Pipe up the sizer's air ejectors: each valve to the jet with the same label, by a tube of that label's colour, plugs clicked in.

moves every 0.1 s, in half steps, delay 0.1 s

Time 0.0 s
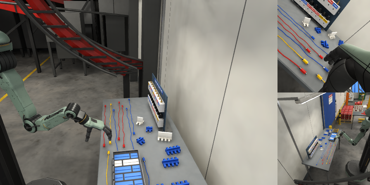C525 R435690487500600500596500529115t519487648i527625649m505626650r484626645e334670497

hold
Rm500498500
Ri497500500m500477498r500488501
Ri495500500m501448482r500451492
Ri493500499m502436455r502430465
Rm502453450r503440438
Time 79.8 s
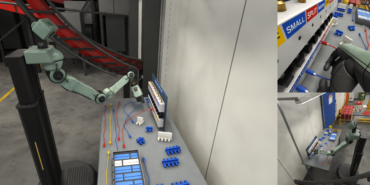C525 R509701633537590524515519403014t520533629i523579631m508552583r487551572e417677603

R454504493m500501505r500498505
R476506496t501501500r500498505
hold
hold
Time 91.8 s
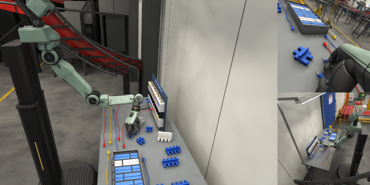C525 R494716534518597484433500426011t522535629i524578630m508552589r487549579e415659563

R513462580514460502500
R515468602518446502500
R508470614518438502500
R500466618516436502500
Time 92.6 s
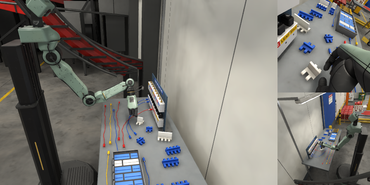C525 R495701577514597519505518402011t522535629i524578630m508552589r487549579e403666573

R467494608506432496500
R461500605504432494500
R455508603504432492500
R451516601504434490500
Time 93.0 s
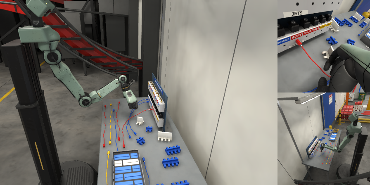C525 R488699601505596527554520418011t522535629i524578630m508552589r487549579e392670576

R445526597502434490500
R439532595502434488500
R433534591504438486500
R427534587504440486500
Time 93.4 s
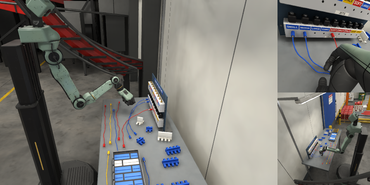C525 R475703623498596528588515455011t522535629i524578630m508552589r487549579e379675575

R425530577504444486500
R427526567506450486500
R441518551506460488500
R460512533504472492500
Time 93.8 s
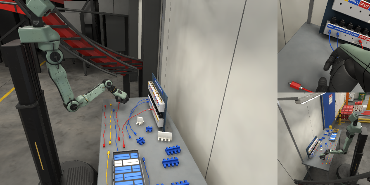C525 R458710642497596528600503500011t522535629i524578630m508552589r487549579e365678568

R478508516504486496500
R492504504
hold
R502500500500500500500
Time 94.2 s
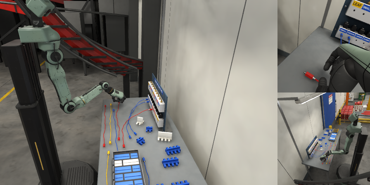C525 R453711646497596529600500510011t522535629i524578630m508552589r487549579e363678566

hold
R498508512500506500500
R496520528500514500500
R494528536500516500500
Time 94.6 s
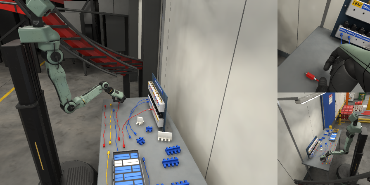C525 R453713648498596529600500505011t522535629i524578630m508552589r487549579e363678568

R496532536500514500500
R498530524500508500500
R498524510
R498516502
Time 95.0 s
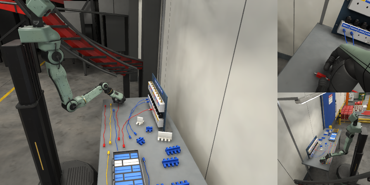C525 R453719654500596529600500498011t522535629i524578630m508552589r487549579e365678570

hold
hold
hold
Rt500503500i500496500
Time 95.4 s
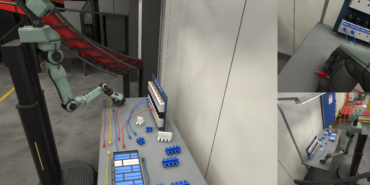C525 R452720654500596529600500498011t522535629i524578630m508552589r487549579e364678570

Rt500504500i500495500
hold
Rt500503500i501495500
Ri501495500
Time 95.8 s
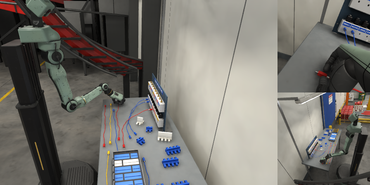C525 R452720654500596529600500498005t522539629i524574630m508552589r487549579e364678570

Ri501495500
Rt500502500i500495500
Rt500503500i500495500
Rt500504500i500495500
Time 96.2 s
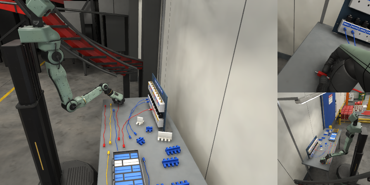C525 R452720654500596529600500498000t522541629i524568631m508552589r487549579e364678570

Rt500502498i500498498
Rt501506496i502494496m500500497r500500497
Rt501510494i502490493m500500496
R502486500r500500496
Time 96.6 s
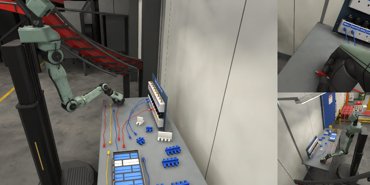C525 R453720654500596529600500498000t523541628i525567631m508552587r487549577e364678570

R502466500500502500500t501511495i502489494m500500496r500500497
R518450488500508502500m500500496r500500497
R540444471502518504500m500500496r500500497
R563444449502528504500m500500496r500501497
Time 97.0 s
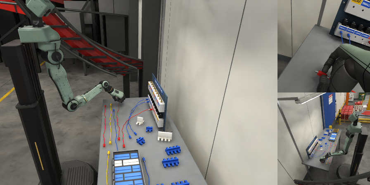C525 R455712652501596530600501494000t523542628i525567631m508552582r487549574e366678571

R579450433502536506500
R583454423502540506500m500500496r500501497
R581452417502540506500
R573450411502542506500m500501498r500501497
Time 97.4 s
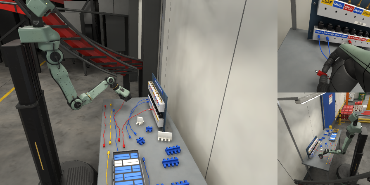C525 R474700635505595531593507464000t523542628i525567631m508552577r487550570e377675576

R567450407504542506500
R561450403504542506500i501488493m500502499r500501498
R557450399504542504500
R555458399504544504500
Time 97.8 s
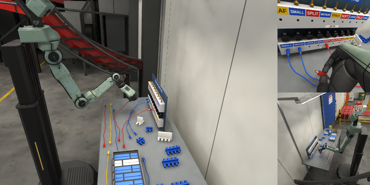C525 R488689613512594533577513437000t522542629i524567631m508554576r487551567e387672576

R555470401504548506500
R559500413504552506500
R565536429504556504500
R563562443504556502500
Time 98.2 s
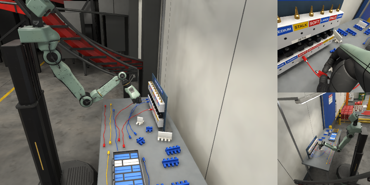C525 R500687596519593531551518416000t522542629i524567631m508554576r487551567e396669575

R559572451502554500500
R554566465498542498500
R550554479498528498500
R546540493498514498500
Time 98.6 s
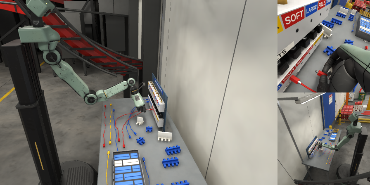C525 R514702585529593524517520403000t522542629i524567631m508554576r487551567e408662576

R540528503
R526516506
R510506504
hold
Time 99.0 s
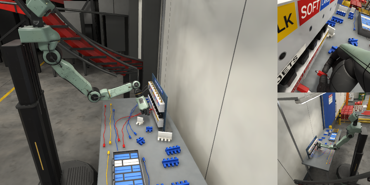C525 R520706585529593523515519403000t522542629i524567631m508554576r487551567e413659577

hold
hold
R512502502500498500500
R524502502500496502500
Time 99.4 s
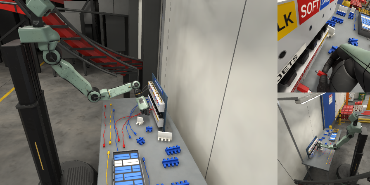C525 R521706586529593523516519403000t522542629i524567631m508554576r487551567e413659577

R524500502500496502500
R518500502
R514498502
R512498502
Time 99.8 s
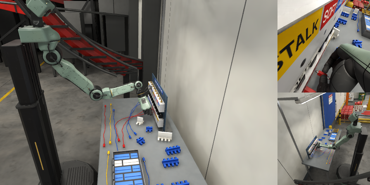C525 R525706586528593523518519403000t522542629i524567631m508554576r487551567e417656578

hold
hold
hold
R504496502498504508500t502517492i504482488m500499501r500500501
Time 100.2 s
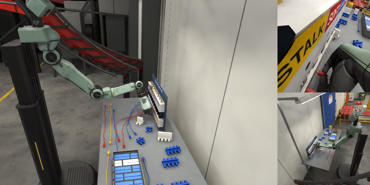C525 R526707586528593523517519403000t522542629i524567631m508554576r487551567e418655578

R506494504498508516500t503523487i505477483
R512496506t504524486i506476482
R516498506500502504500t504524486m500500499r500501500
R518496506
